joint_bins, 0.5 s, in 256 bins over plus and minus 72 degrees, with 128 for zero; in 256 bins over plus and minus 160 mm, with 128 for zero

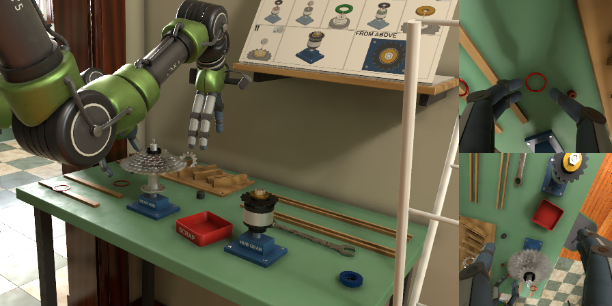R joints -23 21 99 10 -81 167, 584 12 200, 0 0 -100, -79 -61 0, 126, tips 0 -75 146, 12 74 147, -12 74 147. L joints 20 3 94 24 -64 141, 527 339 34, 0 0 -100, 97 -26 0, 42, tips 0 30 145, 12 -29 146, -12 -29 147. Torso joints 733. Base. Camera 50 -757 435, 58 76 -28, 80 -60 5

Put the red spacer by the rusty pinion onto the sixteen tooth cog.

128 128 128 128 128 128 255 128 128 128 128 128 128 128 128 128 127 129 122 128 133 127 84 128 128 128 128 128 128 128 128 128 128 128 128 128
